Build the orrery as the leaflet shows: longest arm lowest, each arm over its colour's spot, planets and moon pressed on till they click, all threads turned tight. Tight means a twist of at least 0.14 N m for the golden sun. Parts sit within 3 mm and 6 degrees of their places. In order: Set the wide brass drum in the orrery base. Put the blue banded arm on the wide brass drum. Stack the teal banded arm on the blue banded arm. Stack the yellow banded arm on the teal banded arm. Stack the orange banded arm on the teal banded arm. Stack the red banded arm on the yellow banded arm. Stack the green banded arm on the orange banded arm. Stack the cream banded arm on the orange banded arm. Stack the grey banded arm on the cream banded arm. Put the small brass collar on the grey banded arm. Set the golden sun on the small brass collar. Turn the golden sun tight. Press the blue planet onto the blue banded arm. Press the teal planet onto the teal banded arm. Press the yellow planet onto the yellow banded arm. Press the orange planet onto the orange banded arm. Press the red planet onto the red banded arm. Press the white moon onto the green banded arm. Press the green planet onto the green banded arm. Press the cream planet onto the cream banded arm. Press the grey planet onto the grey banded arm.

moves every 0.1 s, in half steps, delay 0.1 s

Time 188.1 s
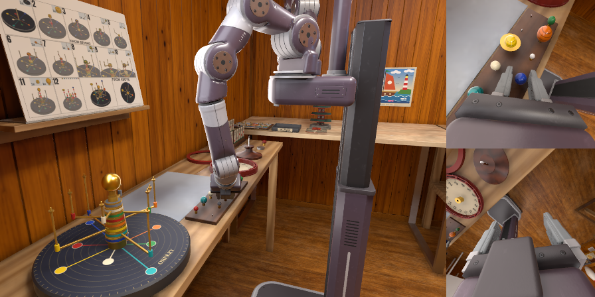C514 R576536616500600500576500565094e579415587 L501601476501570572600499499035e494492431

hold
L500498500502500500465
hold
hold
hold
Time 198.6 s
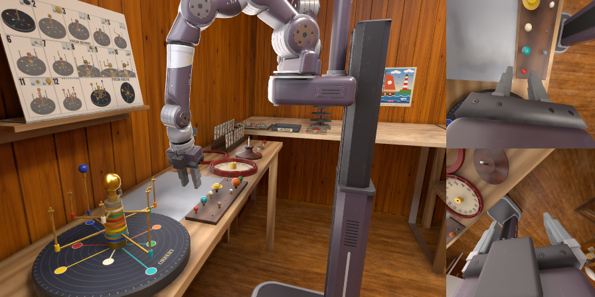C514 R576536616500600500576500565094e579415587 L476584455514596526589500454034e482461442

L531544545493526506500
L523530532495520505500
L513514516
L505504503500502502500
hold
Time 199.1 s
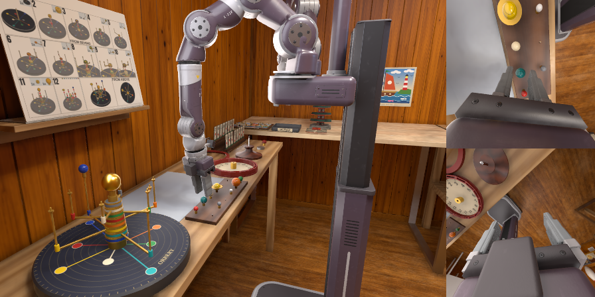C514 R576536616500600500576500565094e579415587 L483594465514598516576499436034e484469456

L502498498
hold
hold
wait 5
L500500498
hold
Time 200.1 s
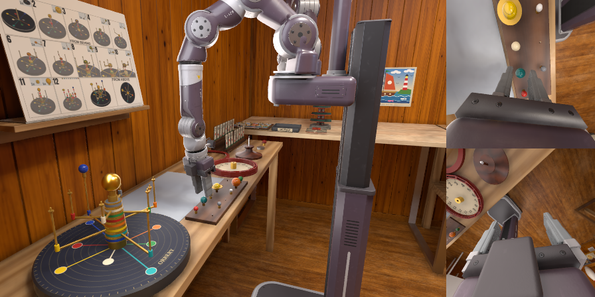C514 R576536616500600500576500565094e579415587 L483594465514598516576500436034e484469456

hold
hold
L501514496500502500500
L501528494
L501534496
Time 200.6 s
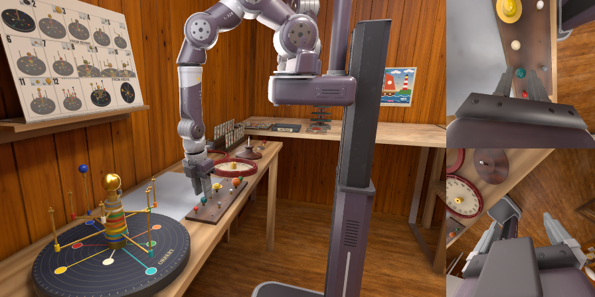C514 R576536616500600500576500565094e579415587 L483597465514598516576500435034e484470455

L502530498
L502520498
L502508498
hold
L502500500
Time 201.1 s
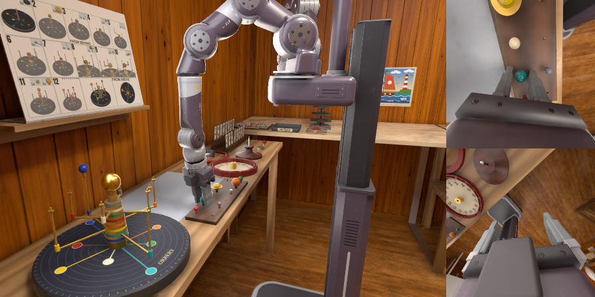C514 R576536616500600500576500565094e579415587 L483602464514598516576500435034e483477455

hold
L502498500500500500466
hold
hold
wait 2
L502486498
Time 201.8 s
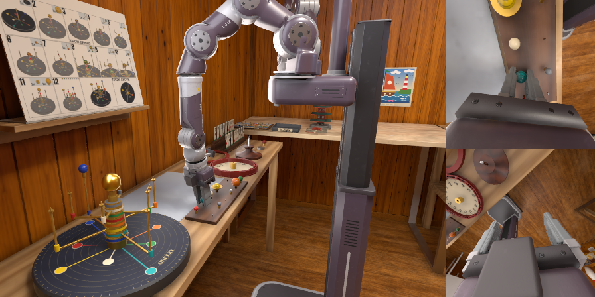C514 R576536616500600500576500565094e579415587 L483602465514598516576500435022e483477455

L499472494500502500500
L496468480500508500500
L492470461500516500500
L485464438500524500500
L480458420500530500500
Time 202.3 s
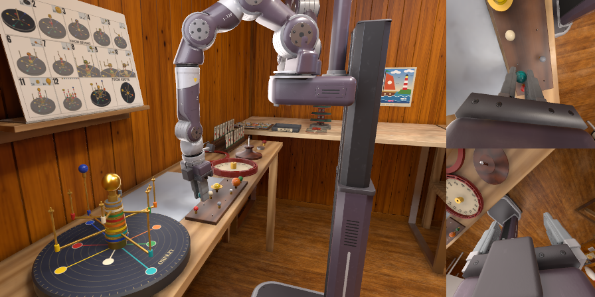C514 R576536616500600500576500565094e579415587 L481595459515598515570500429022e482471452

L480456410500532498500
L479454408498534498500
L480452410498536498500
L478452411498536500500
L477454409498534500500
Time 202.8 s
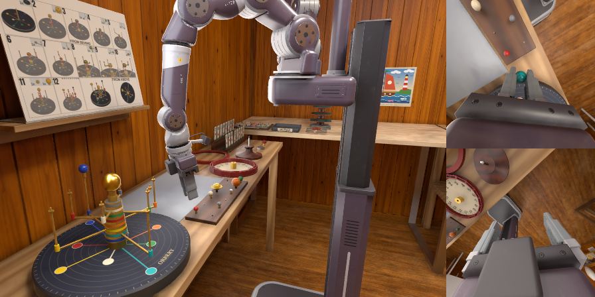C514 R576536616500600500576500565094e579415587 L475583435519598510545501410022e481460436

L475452407498534498500
L475452407498536498500
L476452409498536498500
L476452409498536500500
L476452409498534500500
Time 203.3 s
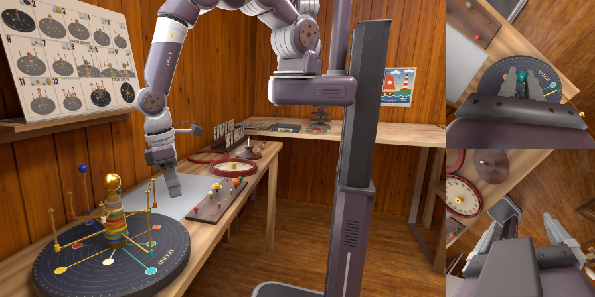C514 R576536616500600500576500565094e579415587 L468570410521598503513501401022e485453424

L476452409498534498500
L476454409498536498500
L476454411498534500500
L479458418498532500500
L482470432498528500500
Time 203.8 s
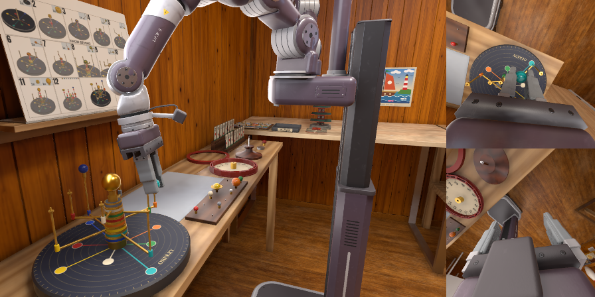C514 R576536616500600500576500565094e579415587 L461558386521598496481500402022e488450415

L488486451498522500500
L492506471498516500500
L495520487500510500500
L499516496500506500500
hold
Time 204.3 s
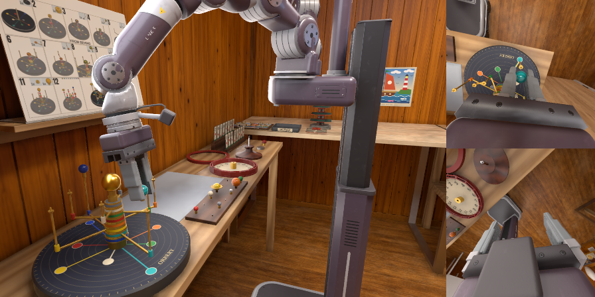C514 R576536616500600500576500565094e579415587 L459558376520598493466500406022e488455411

hold
hold
hold
L502500502
hold
L502498502
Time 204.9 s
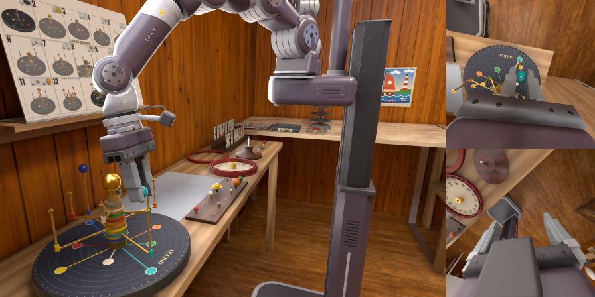C514 R576536616500600500576500565094e579415587 L459559376520598493465500406022e488455411

hold
hold
L502498502
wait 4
L511502496
L517508494
L513510495
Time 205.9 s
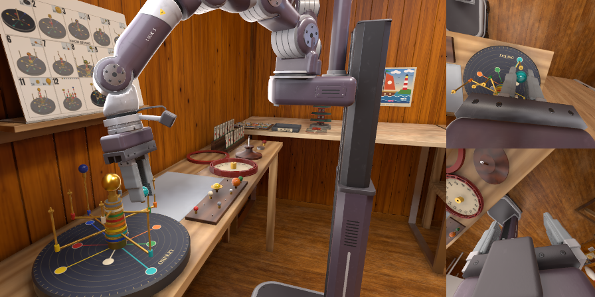C514 R576536616500600500576500565094e579415587 L460559376520598493465500406022e488455411

L508508498
L502508500
L500510500
hold
L500500498
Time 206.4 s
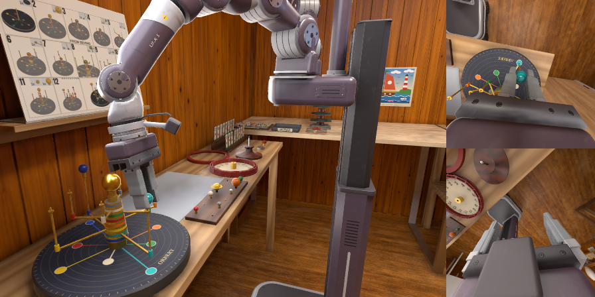C514 R576536616500600500576500565094e579415587 L461562375520598493465500406022e489457410

L503506495503500504500
L507512494506500507500
L507516496506500507500
L506516499
L504516499
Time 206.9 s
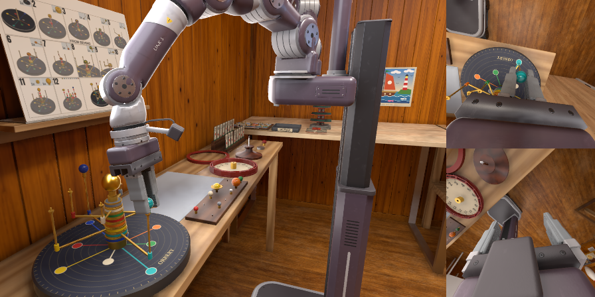C514 R576536616500600500576500565094e579415587 L462564374516599495465501406022e490458408

L502518502
L502520502
L502522502
L500522502
L500522502502500500500
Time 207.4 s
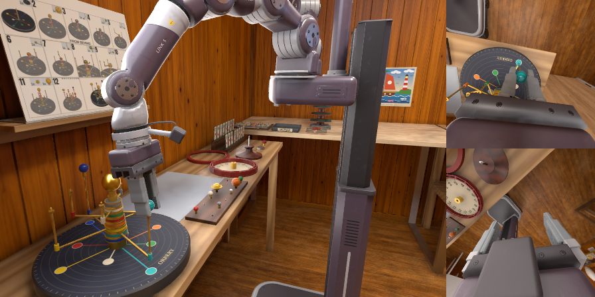C514 R577536616500600500576500565094e579415588 L462565374516599495465501406022e490459408

hold
hold
L501504504500500498500
L499490506497500495500
L495484507494500493500
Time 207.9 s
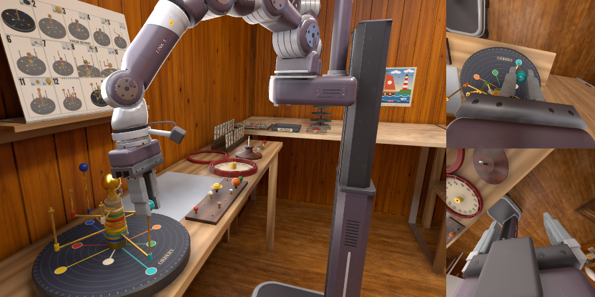C514 R576536616500600500576500565094e579415587 L462564374516599495465501406022e490459408

L493480507492500491500
L495482507494500493500
L497482507497500496500
hold
hold
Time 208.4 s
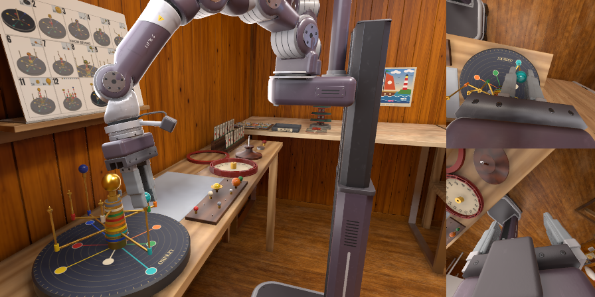C514 R576536616500600500576500565094e579415587 L460561376522597490465498406022e487457411

hold
L505500497503500504500
L509508494505500505512
hold
L506502499500500502500
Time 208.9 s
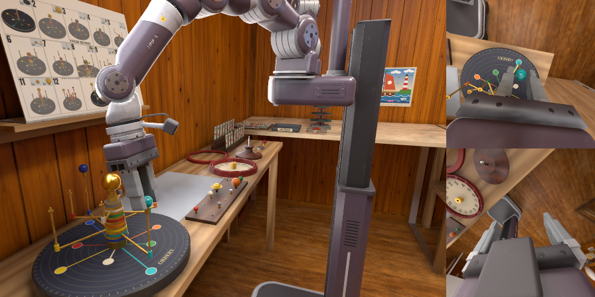C514 R576536616500600500576500565094e579415587 L461562375520598492465500406034e488457410

hold
L503496504
L501478504500504500500
L503458504500510498500
L507450513500516498500
